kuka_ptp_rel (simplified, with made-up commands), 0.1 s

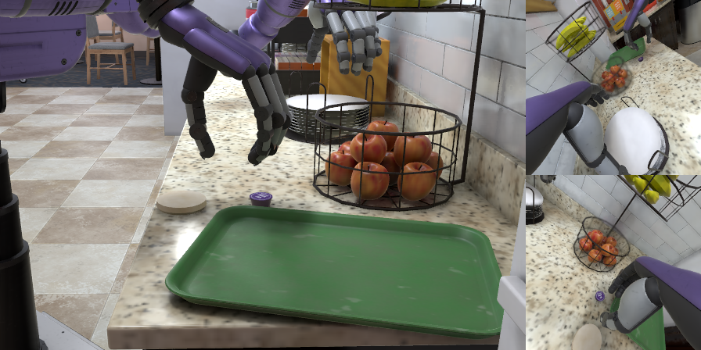R joints 97 15 -86 101 62 -73 56, 729 107 111, 0 -1 -100, 84 55 0, 60, tips 27 37 217, 37 123 219, 7 124 219, -22 126 213, -48 141 191. L joints 11 64 32 114 90 -97 -16, 561 663 175, 2 -1 -100, -82 57 -2, 168, tips 25 43 201, 37 -206 201, 7 -207 202, -22 -208 196, -49 -203 164. Torso joints 396. Camera 1374 -618 382, -59 74 -32, 78 63 1

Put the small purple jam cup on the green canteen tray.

R: PTP_REL {A1 -0.73, A2 -0.39, A3 -0.09, A4 -1.31, A5 0.32, A6 1.75, A7 -2.39}
R: GRIP(53.6)
R: SET_thumb({thumb_x -1.0, thumb_y -5.8, thumb_z 1.8})
R: SET_index({index_x 1.0, index_y 7.0, index_z 1.0})
R: SET_middle({middle_x 0.0, middle_y 2.1, middle_z 1.0})
R: SET_little({little_x 0.0, little_y 6.8, little_z 0.4})
